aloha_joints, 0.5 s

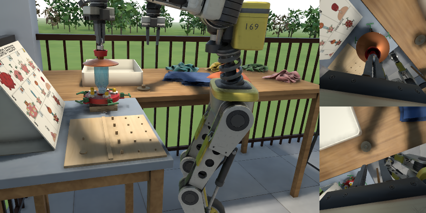R joints 120 66 -110 131 -76 88 -40, 323 -240 1049, 0 0 -100, -98 -21 0, 36. L joints 102 18 -91 79 -80 95 24, 490 56 1075, 0 1 -100, -60 -80 0, 5. Torso joints 445. Base. Camera 157 1058 1163, 9 -94 -32, -99 -10 3
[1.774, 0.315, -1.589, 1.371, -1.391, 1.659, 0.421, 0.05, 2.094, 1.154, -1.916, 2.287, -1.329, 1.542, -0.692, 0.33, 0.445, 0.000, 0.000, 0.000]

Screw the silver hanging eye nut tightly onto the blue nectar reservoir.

[1.732, 0.318, -1.529, 1.375, -1.436, 1.694, -0.692, 0.00, 2.094, 1.154, -1.916, 2.287, -1.329, 1.542, -0.692, 0.33, 0.445, 0.000, 0.000, 0.000]
